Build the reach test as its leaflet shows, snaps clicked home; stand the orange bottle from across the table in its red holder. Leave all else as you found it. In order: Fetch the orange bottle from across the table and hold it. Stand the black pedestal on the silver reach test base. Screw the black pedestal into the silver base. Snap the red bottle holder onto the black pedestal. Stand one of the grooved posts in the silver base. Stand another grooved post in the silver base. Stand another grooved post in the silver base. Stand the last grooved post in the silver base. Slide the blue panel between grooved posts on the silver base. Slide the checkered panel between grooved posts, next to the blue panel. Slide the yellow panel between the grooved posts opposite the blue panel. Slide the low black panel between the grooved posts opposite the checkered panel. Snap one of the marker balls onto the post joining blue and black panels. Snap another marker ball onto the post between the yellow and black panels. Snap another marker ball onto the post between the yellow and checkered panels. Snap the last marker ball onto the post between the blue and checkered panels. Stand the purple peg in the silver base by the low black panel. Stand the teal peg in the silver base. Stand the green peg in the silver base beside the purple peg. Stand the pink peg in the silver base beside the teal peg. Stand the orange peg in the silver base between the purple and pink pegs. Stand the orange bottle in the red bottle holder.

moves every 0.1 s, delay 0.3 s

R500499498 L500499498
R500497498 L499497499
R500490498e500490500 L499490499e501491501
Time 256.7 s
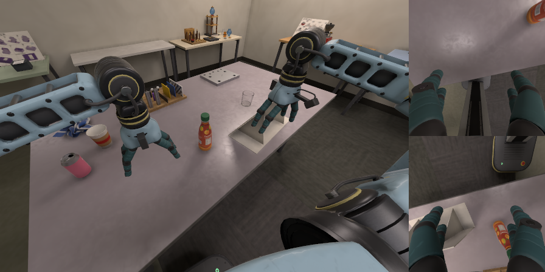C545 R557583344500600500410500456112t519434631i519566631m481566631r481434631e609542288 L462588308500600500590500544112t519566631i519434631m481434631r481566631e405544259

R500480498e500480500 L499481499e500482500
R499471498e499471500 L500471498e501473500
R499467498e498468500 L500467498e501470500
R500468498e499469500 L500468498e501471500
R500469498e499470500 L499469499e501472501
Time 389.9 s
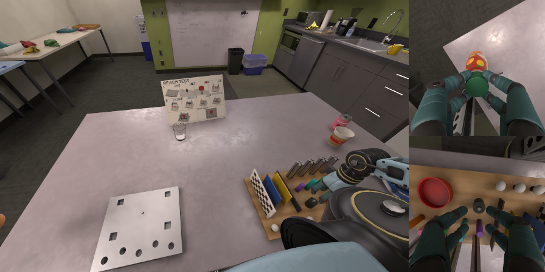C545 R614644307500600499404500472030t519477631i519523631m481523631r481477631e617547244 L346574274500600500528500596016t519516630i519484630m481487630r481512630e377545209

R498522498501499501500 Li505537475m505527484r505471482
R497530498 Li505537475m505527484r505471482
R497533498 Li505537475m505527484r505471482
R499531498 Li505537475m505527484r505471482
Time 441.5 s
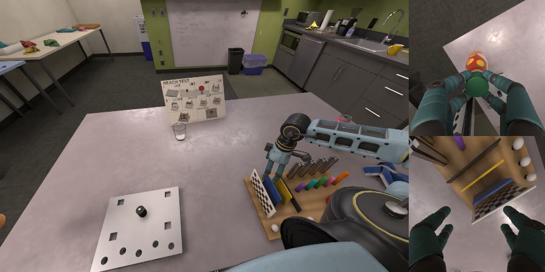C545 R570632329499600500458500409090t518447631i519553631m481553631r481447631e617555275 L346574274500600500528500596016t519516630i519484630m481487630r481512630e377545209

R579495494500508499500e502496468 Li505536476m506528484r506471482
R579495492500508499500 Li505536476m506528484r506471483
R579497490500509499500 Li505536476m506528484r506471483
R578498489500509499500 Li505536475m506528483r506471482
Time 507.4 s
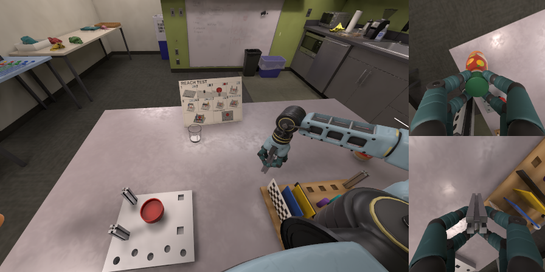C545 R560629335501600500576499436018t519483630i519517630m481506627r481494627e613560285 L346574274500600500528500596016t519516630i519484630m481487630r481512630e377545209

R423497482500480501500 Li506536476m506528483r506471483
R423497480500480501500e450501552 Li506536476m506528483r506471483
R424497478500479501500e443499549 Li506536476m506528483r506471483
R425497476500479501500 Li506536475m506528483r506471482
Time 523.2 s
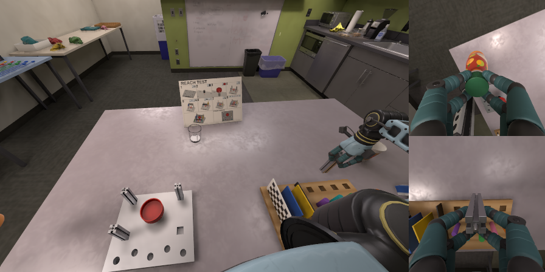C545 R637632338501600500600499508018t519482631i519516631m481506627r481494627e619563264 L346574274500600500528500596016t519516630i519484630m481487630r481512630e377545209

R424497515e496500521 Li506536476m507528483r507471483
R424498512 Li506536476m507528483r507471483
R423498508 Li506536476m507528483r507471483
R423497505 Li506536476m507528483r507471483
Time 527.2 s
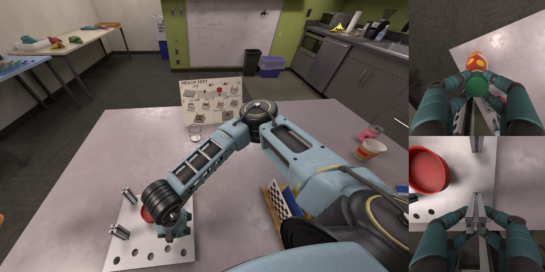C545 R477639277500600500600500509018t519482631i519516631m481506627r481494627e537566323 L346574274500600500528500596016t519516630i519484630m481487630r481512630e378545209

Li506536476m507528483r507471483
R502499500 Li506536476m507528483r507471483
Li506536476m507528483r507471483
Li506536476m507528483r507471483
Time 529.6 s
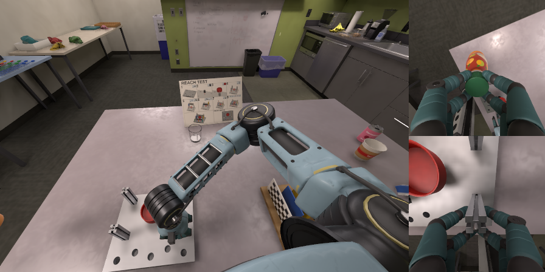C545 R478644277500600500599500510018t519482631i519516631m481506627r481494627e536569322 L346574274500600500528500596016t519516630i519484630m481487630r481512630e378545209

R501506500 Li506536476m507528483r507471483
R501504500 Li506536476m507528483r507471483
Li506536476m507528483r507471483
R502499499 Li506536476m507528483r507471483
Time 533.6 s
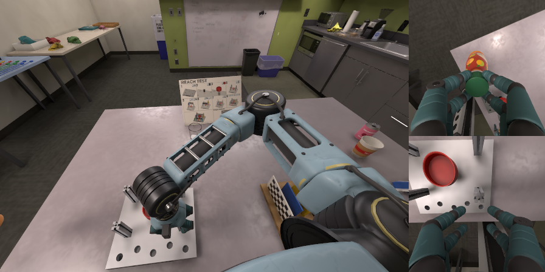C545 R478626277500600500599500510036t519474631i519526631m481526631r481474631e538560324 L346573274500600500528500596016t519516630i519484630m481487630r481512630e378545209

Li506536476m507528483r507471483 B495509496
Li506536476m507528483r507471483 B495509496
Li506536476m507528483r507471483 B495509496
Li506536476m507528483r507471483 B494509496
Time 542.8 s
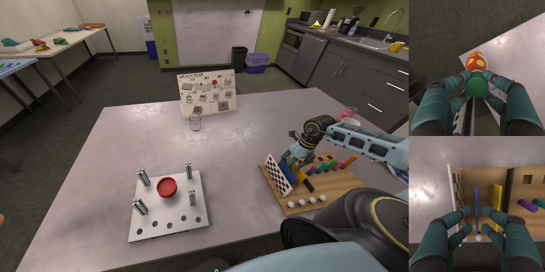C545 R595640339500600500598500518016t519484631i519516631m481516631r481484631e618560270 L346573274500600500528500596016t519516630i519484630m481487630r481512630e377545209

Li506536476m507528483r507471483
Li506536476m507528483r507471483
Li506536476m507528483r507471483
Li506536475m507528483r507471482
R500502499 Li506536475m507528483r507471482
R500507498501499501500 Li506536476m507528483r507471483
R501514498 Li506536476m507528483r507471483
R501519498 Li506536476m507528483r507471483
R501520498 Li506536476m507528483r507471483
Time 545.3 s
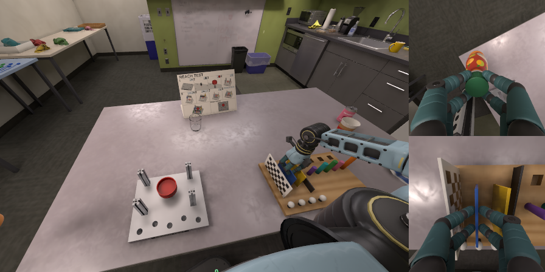C545 R595648339499600501598501518003t519491631i519509631m481510632r481490631e618560272 L346573274500600500528500596016t519516630i519484630m481487630r481512630e377545209

Rt500513493i500479488m500479488r500519489 Li506536476m507528483r507471483
Rt500516492i500476486m500476486r500523487 Li506536475m507528483r507471482
R501496499t500515492i500477487m500477487 Li506536475m507528483r507471482
R501487499m500478487 Li506536476m507528483r507471483
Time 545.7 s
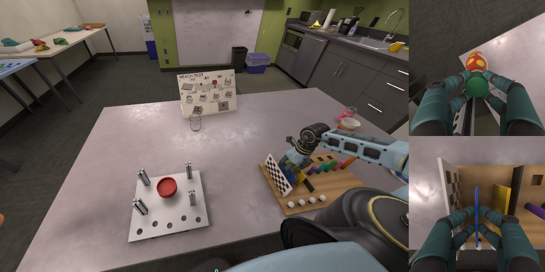C545 R595648339499600501598501518000t519492631i519508631m481508631r481491631e618560272 L346573274500600500528500596016t519516630i519484630m481487630r481512630e377545209

R501475499e502501490 Li506536476m507528483r507471483
R500461499e503501487 Li506536476m507528483r507471483
R499449498e503501485 Li506536476m507528483r507471483
R495438498e502501488 Li506536476m507528483r507471483
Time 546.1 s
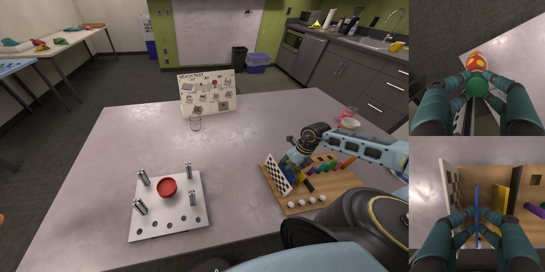C545 R595645339499600501598500518000t519493630i519508631m481507631r481492630e618560271 L346573274500600500528500596016t519516630i519484630m481487630r481512630e377545209

R485434496e501501493 Li506536476m507528483r507471483
R469439494 Li506536475m507528483r507471482
R452451492 Li506536475m507528483r507471482
R438466489 Li506536476m507528483r507471483
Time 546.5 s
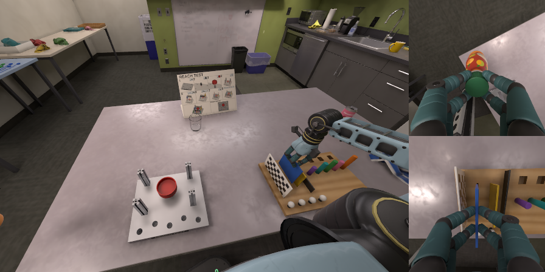C545 R593628338499600501598501518000t519493630i519508631m481507631r481492630e619561266 L346573274500600500528500596016t519516630i519484630m481487630r481512630e377545209

R429478488 Li506536476m507528483r507471483
R425486487499500500500 Li506536476m507528483r507471483
R423489486 Li506536476m507528483r507471483
R423490486 Li506536476m507528483r507471483
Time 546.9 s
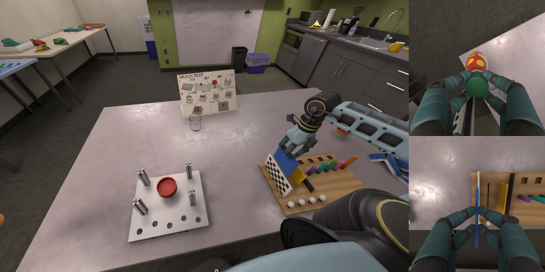C545 R580616336500600501598500518000t519493630i519508631m481507631r481492630e618560268 L346573274500600500528500596016t519516630i519484630m481487630r481512630e377545209

R422491486 Li506536475m507528483r507471482
R422491486 Li506536475m507528483r507471482
R422492485 Li506536476m507528483r507471483
R422492485e456493560 Li506536476m507528483r507471483e500499503
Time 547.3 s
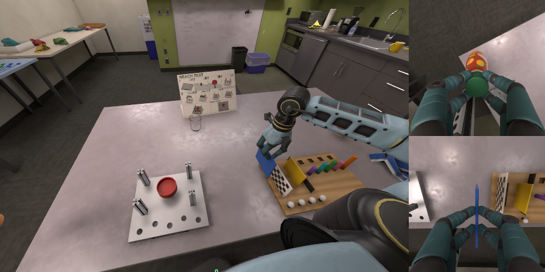C545 R556612333501600501598499518000t519493630i519508631m481507631r481492630e615559280 L346573274500600500528500596016t519516630i519484630m481487630r481512630e377545209

R422492485e450491558 Li506536476m507528483r507471483
R422491486e441489556 Li506536476m507528483r507471483
R422491486e437489551 Li506536476m507528483r507471483
R422491486e430491546 Li506536476m507528483r507471483
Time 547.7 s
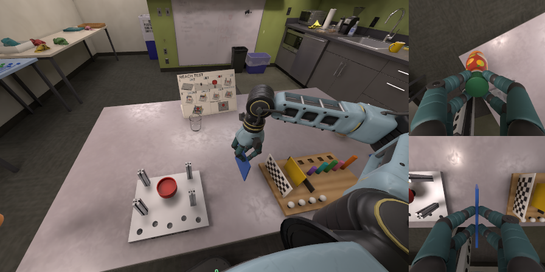C545 R529610328500600500598500518000t519493630i519508631m481507631r481492630e602557302 L346573274500600500528500596016t519516630i519484630m481487630r481512630e377545209

R422491485e427491539 Li506536475m507528483r507471482
R422491485e425491532 Li506536475m507528483r507471482
R422491485e423492525 Li506536476m507528483r507471483
R422491485e422491517 Li506536476m507528483r507471483
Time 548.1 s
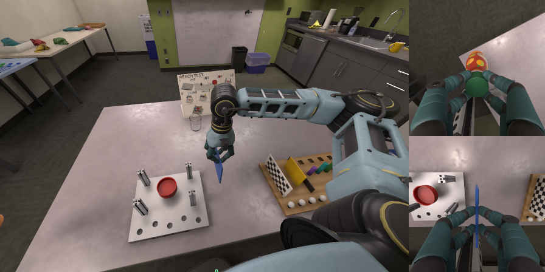C545 R509607325501600500598499518000t519493630i519508631m481507631r481492630e587555314 L346574274500600500528500596016t519516630i519484630m481487630r481512630e378545209

R422491485 Li506536476m507528483r507471483
R423491486 Li506536476m507528483r507471483
R423492486 Li506536476m507528483r507471483
R423494486 Li506536475m507528483r507471482
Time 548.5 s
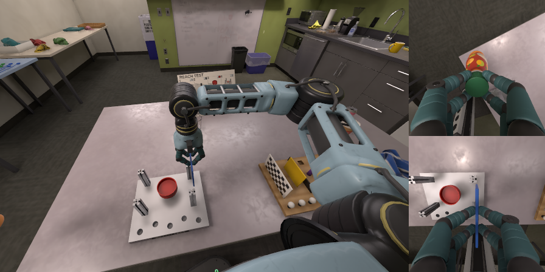C545 R482604321501600500598499518000t519493630i519508631m481507631r481492630e558551324 L346573274500600500528500596016t519516630i519484630m481487630r481512630e378545209

R423497485 Li506536475m507528483r507471482
R424501486 Li506536476m507528483r507471483
R431508487 Li506536476m507528483r507471483
R444517489 Li506536476m507528483r507471483
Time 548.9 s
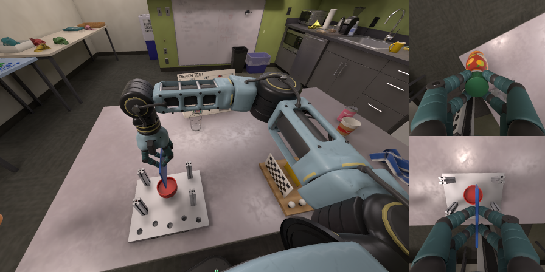C545 R461602317501600500598499518000t519493630i519508631m481507631r481492630e541549323 L346573274500600500528500596016t519516630i519484630m481487630r481512630e378545209

R460523491 Li506536476m507528483r507471483
R477523494 Li506536476m507528483r507471483
R489520497 Li506536476m507528483r507471483
R497514498t500514493i500477486 Li506536475m507528483r507471482
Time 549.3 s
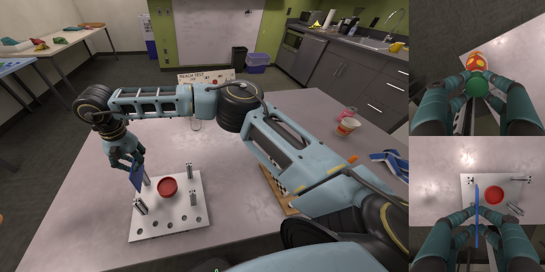C545 R439606314501600499598499518000t519493630i519508631m481507631r481492630e516552315 L347573274500600500528500596016t519516630i519484630m481487630r481512630e378545209

R500509499 Li506536475m507528483r507471482
R501504499 Li506536476m507528483r507471483
Li506536476m507528483r507471483
Li506536476m507528483r507471483
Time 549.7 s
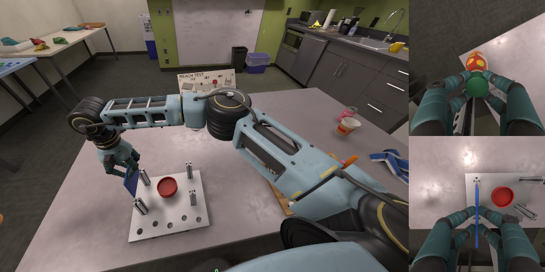C545 R436611313500600500598500518000t519493630i519508631m481507631r481492630e513554313 L347573274500600500528500596016t519516630i519484630m481487630r481512630e378545209

Li506536476m507528483r507471483
Li506536476m507528483r507471483
Li506536475m507528483r507471482
Li506536475m507528483r507471482
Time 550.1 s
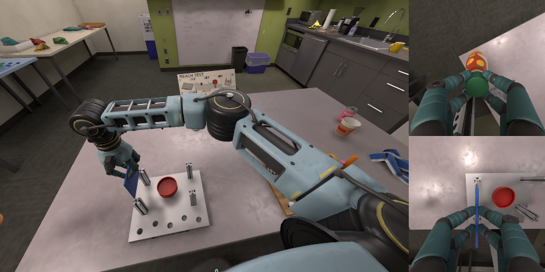C545 R436612313500600500598500518000t519493630i519508631m481507631r481492630e513554313 L347573274500600500528500596016t519516630i519484630m481487630r481512630e378545209

Li506536476m507528483r507471483
R503499499 Li506536476m507528483r507471483
Li506536476m507528483r507471483
Li506536476m507528483r507471483
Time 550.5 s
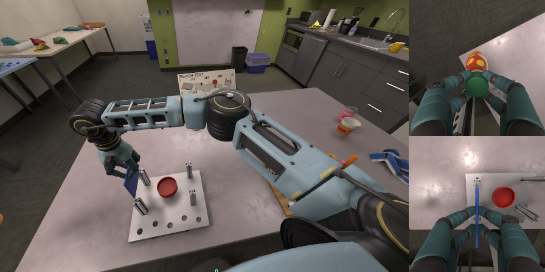C545 R436612313500600500598500518000t519493630i519508631m481507631r481492630e513554313 L347573274500600500528500596016t519516630i519484630m481487630r481512630e378545209

R503498499 Li506536476m507528483r507471483
Li506536476m507528483r507471483
Li506536475m507528483r507471482
R502499499 Li506536475m507528483r507471482
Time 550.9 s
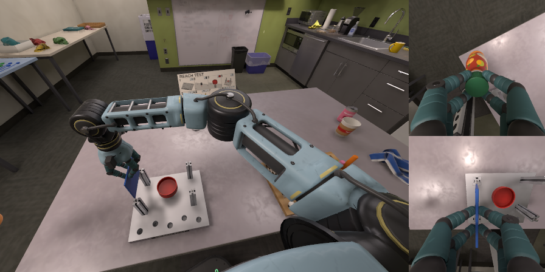C545 R436612313500600500598500518000t519493630i519508631m481507631r481492630e514554313 L347573274500600500528500596016t519516630i519484630m481487630r481512630e378545209

Li506536476m507528483r507471483
R502500500500499499500 Li506536476m507528483r507471483
R502500501 Li506536476m507528483r507471483
R502502501500498498500 Li506536476m507528483r507471483
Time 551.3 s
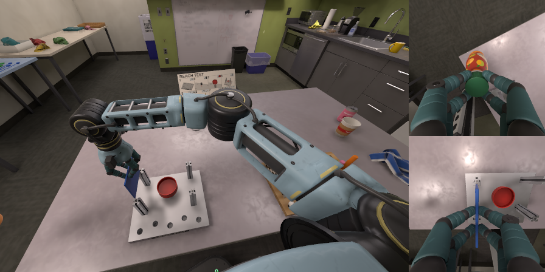C545 R436612313500600500598500518000t519493630i519508631m481507631r481492630e514554313 L347573274500600500528500596016t519516630i519484630m481487630r481512630e378545209

R502503501 Li506536476m507528483r507471483
R502504500 Li506536476m507528483r507471483
R502505499 Li506536475m507528483r507471482
R502505499 Li506536475m507528483r507471482
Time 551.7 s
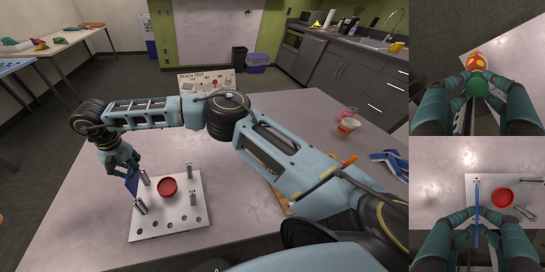C545 R436612313501600500598499520000t519493630i519508631m481507631r481492630e513554313 L347573274500600500528500596016t519516630i519484630m481487630r481512630e378545209

R502505499 Li506536476m507528483r507471483
R502505499 Li506536476m507528483r507471483
R502505500 Li506536476m507528483r507471483
R502505499 Li506536476m507528483r507471483
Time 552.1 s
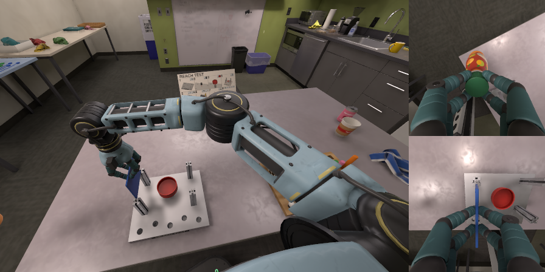C545 R436614313502600500598498520000t519493630i519508631m481507631r481492630e512555312 L347573274500600500528500596016t519516630i519484630m481487630r481512630e378545209

R502505499 Li506536476m507528483r507471483
R502504499 Li506536476m507528483r507471483
Li506536475m507528483r507471482
Li506536475m507528483r507471482
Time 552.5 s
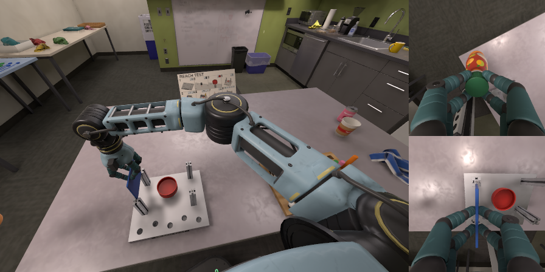C545 R436616314502600500598498520000t519493630i519508631m481507631r481492630e512556312 L347573274500600500528500596016t519516630i519484630m481487630r481512630e378545209

Rt500513494r500522487 Li506536476m507528483r507471483
Li506536476m507528483r507471483
Li506536476m507528483r507471483
Li506536476m507528483r507471483e500494500
R502505499 Li506536476m507528483r507471483
R502513499 Li506536476m507528483r507471483
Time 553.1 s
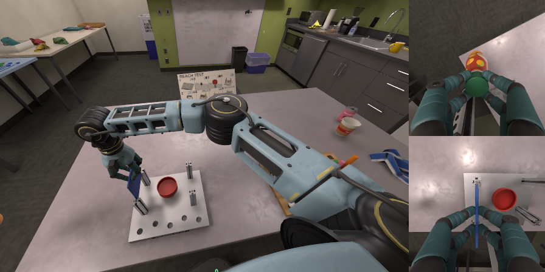C545 R436617314502600500598498520000t519492630i519508631m481507631r481492630e512557312 L347573274500600500528500596016t519516630i519484630m481487630r481512630e378545209

R503524499 Li506536475m507528483r507471482
R503534500 Li506536475m507528483r507471482
R502541500 Li506536476m507528483r507471483
R502544499 Li506536476m507528483r507471483
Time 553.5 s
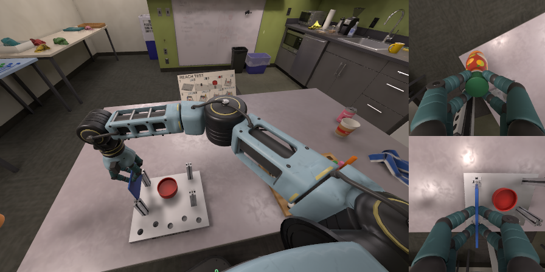C545 R436621314502600500598498520000t519492630i519508631m481507631r481492630e512559312 L347575274500600500528500596016t519516630i519484630m481487630r481512630e378545208

R502542499 Li506536476m507528483r507471483
R502537499 Li506536476m507528483r507471483
R502528499 Li506536476m507528483r507471483
R502519499 Li506536475m507528483r507471482
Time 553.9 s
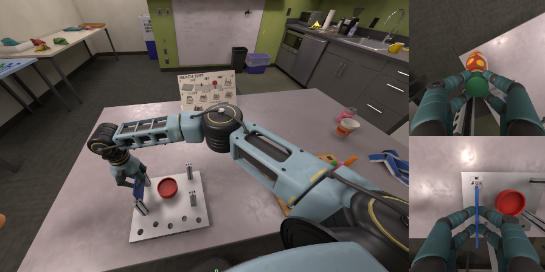C545 R436633314502600500598498520000t519492630i519508631m481507631r481492630e511566311 L347575274500600500528500596016t519516630i519484630m481487630r481512630e378545208

R502511499 Li506536475m507528483r507471482
R502505499 Li506536476m507528483r507471483
Li506536476m507528483r507471483
Li506536476m507528483r507471483
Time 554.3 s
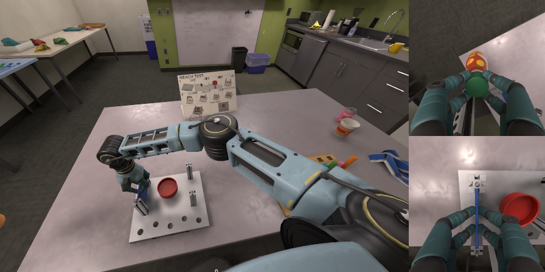C545 R436642314502600500598498520000t519492630i519508631m481507631r481492630e510569310 L347575274500600500528500596016t519516630i519484630m481487630r481512630e378545208

Li506536476m507528483r507471483
Li506536476m507528483r507471483
Rt500511495i500480489m500481490r500519490 Li506536475m507528483r507471482
Rt500505498i500491496m500492496r500508496 Li506536475m507528483r507471482
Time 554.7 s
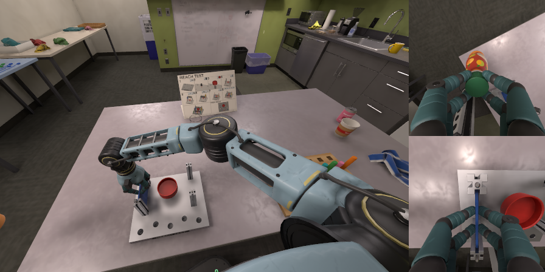C545 R436643314502600500598498520000t519492630i519508631m481507631r481492630e510570310 L347575274500600500528500596016t519516630i519484630m481487630r481512630e378545208

Rt500499500i500501500m500501500r500499500 Li506536476m507528483r507471483
R502498500t500497500i500503500m500503500r500497500 Li506536476m507528483r507471483
R502497500t500495500i500504500m500504500r500496500 Li506536476m507528483r507471483
R502491500500500501500t500493500i500506500m500507500r500493500 Li506536476m507528483r507471483
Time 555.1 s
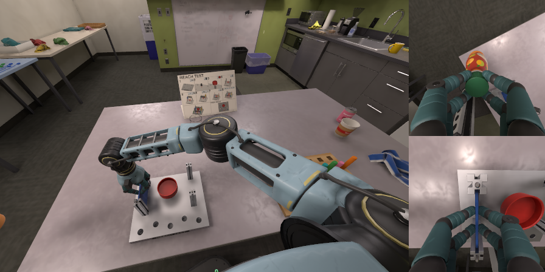C545 R436643314502600500598498520000t519492631i519508631m481508631r481492630e510570310 L347575274500600500528500596016t519516630i519484630m481487630r481512630e378545208

R503483499500500502500t500495500r500495500 Li506536476m507528483r507471483
R511474501m500504500 Li506536476m507528483r507471483
R523468503m500501500 Li506536475m507528483r507471482
R540469507 Li506536475m507528483r507471482
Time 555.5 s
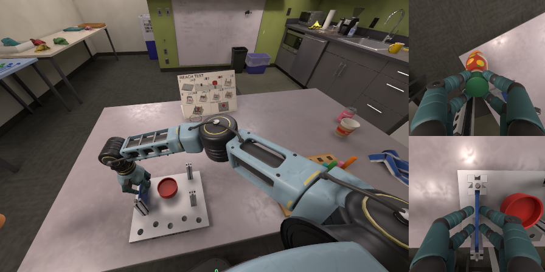C545 R436643314502600500598498520010t519487631i519512631m481512631r481487631e510569310 L347575274500600500528500596016t519516630i519484630m481487630r481512630e378545208

R556473511 Li506536476m507528483r507471483
R568481513 Li506536476m507528483r507471483
R574487514 Li506536476m507528483r507471483
R576492515 Li506536476m507528483r507471483
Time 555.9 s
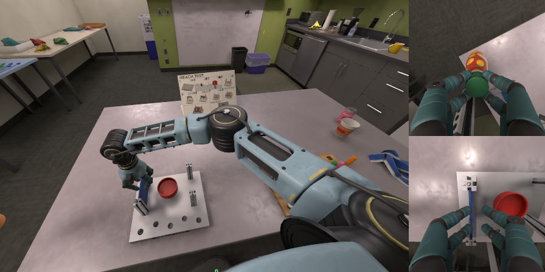C545 R443634315500600501598500520016t519484631i519516631m481516631r481484631e522563318 L347575274500600500528500596016t519516630i519484630m481487630r481512630e378545208

R577495515499501499500 Li506536476m507528483r507471483
R578496515 Li506536476m507528483r507471483
R578498515 Li506536475m507528483r507471482
R578499514 Li506536475m507528483r507471482
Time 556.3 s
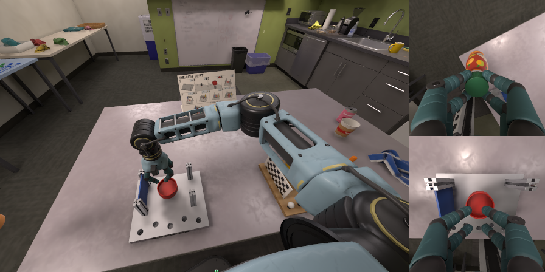C545 R464629320499600501598501520016t519484631i519516631m481516631r481484631e543560324 L347575274500600500528500596016t519516630i519484630m481487630r481512630e378545208

R578499514 Li506536476m507528483r507471483
R578499514e571497481 Li506536476m507528483r507471483
R578499515e568497476 Li506536476m507528483r507471483
R578499515e565498470 Li506536476m507528483r507471483
